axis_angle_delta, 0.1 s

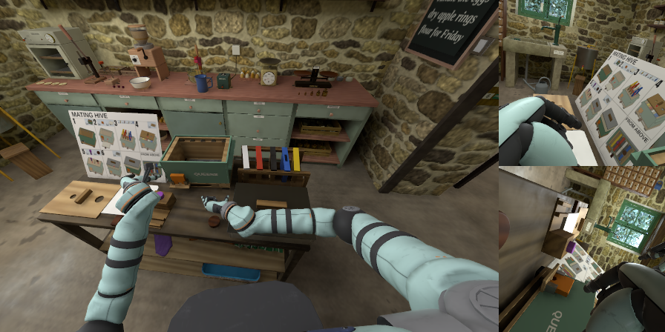R 473 84 1007, 90 5 -43, -1 99 12, 60, tips 13 -11 103, 13 88 104, 5 36 63. L 496 304 1132, 83 -11 -54, -13 -99 0, 53, tips 13 5 105, 13 -84 105, 5 -37 62. Base. Head -6 45. Camera 75 -8 1566, 70 -8 -71, -11 -99 0

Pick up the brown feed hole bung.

right position: -3.4 1.5 -4.4; rotation: -0.44 0.86 -0.27 8.2; gripper: 6.0; thumb: 0.0 0.0 0.0; index: 0.0 0.1 0.0; middle: 0.0 0.0 0.0
left position: 0.0 0.0 0.0; rotation: 0.89 0.08 -0.44 0.1; gripper: 5.3; thumb: 0.0 0.0 0.0; index: 0.0 0.0 0.0; middle: 0.0 0.0 0.0
base: 0.0 0.0 0.0
